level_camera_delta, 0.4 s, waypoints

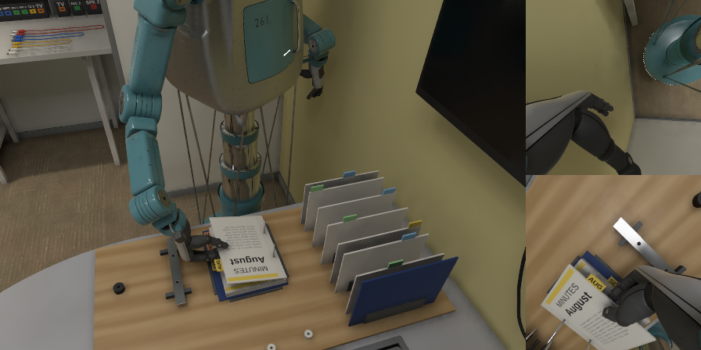R -86 776 613, 89 39 25, -37 92 -10, 5, tips 14 37 124, 21 56 126, 4 57 126. L 152 704 1314, -53 59 61, -65 -74 15, 96, tips 15 12 123, 21 -106 124, 4 -106 125. Base. Camera 1592, 1 66 75, 100 -2 0

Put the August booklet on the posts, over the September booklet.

R500500500500500500505t500498500i500503499m500503500 L500500500 B500500500
